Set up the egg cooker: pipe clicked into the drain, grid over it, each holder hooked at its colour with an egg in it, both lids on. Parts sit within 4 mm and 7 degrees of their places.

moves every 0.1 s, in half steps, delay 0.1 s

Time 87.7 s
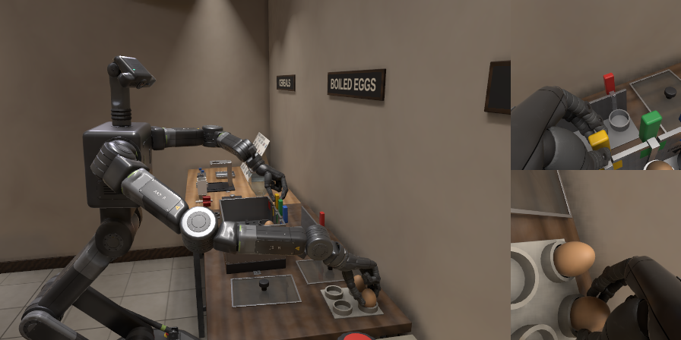C514 R571639468535589470578490562034t515522625i523572626m506570625r490540560l479540554e459587465 L515602570506589456401501487009t516465624i524440625m506442626r490457556l478458551e446556657

Rt502513497r500501497l500501498
hold
hold
R498478501r499501499l500501498 Lt500494498i499502499m500505498
R497456503 Lt500501500i500501500m500501500
R484434514 Li500499500m500499500
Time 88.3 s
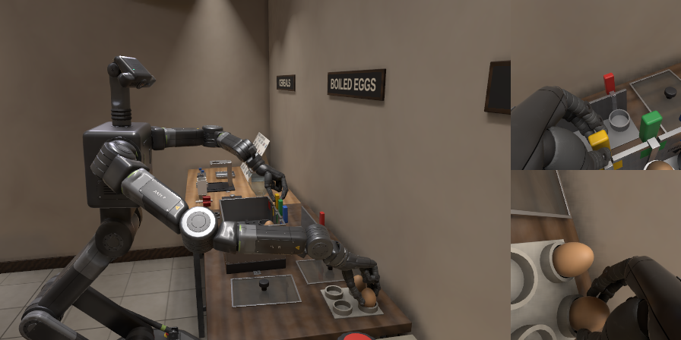C514 R571636468535589470578490562034t516522625i523572626m506569625r490542557l478542551e459586464 L515602570506589456401501487011t516466625i523440625m507442626r490457556l478458551e446556657

R467430530t500513497r500501499 L498496501t500501500i500498500m500498500
R441432550499498502500 L498480501t500501500i500497500m500497500
R427436565499496502500 L497458503t500502500i500497500m500497500
R415442577500488500500e460498448 L492438512505504497500t500506499i500494500m500493499r500500503l500501501e495460509
R412446580500478500500 L484432527509508496500t499502499i500499500m500497499r500501504l501503503e487452519
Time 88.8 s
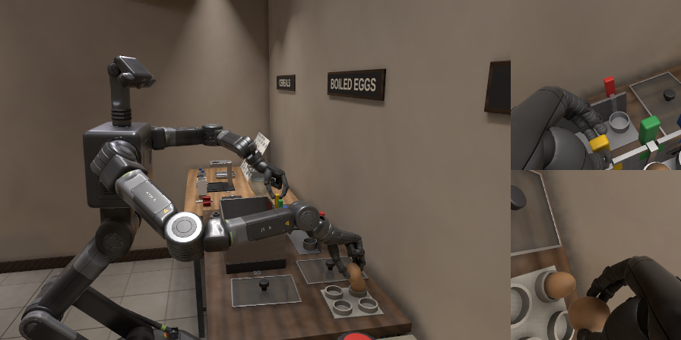C514 R558621480536589471576490564034t515522624i523572626m506569625r490542556l478542551e450587452 L515597571506590456401501488018t516470625i524436625m507437626r490457556l478459551e446553658

R410446579500470500500 L469436552517516490500t499506500i500494500m500493500r501503505l501502505e466452543
R413444578501466502500 L458448572522522487500t499509500i500491500m500490500r500502506l500501503e449462557
R413442576501464502500 L454462585527526484500m500491500r500500504l500500502e440470562
R413440576499462502500 L454470585527526484500i500495500r500499503l500500502e433476563
R412442574499462502500 L455478583527526484500r500500502
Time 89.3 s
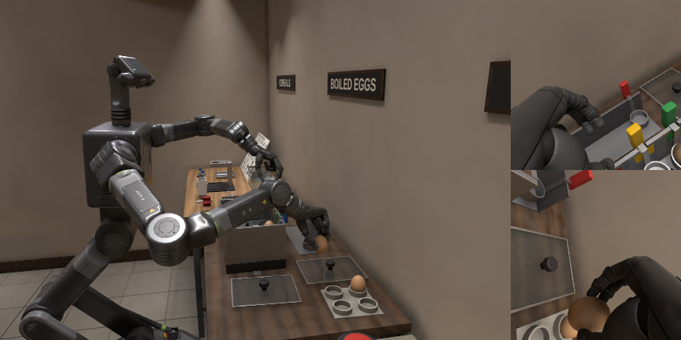C514 R538609499542589481556491582034t515522624i523572626m506569625r490542556l478542551e444583443 L506586588510595472401512506039t515480624i524426625m507426625r490459564l478461556e434544670

R414440572502462501500 L456478577527526484500
R414444574502460501500 L456480577529528485500r500501501l501500502
R415448577499460502500 L457482575529528485500r500500501
R416460583499458502500 L458482578527526484500r500500501
R420472590501458502500 L456482577527526484500l500500501
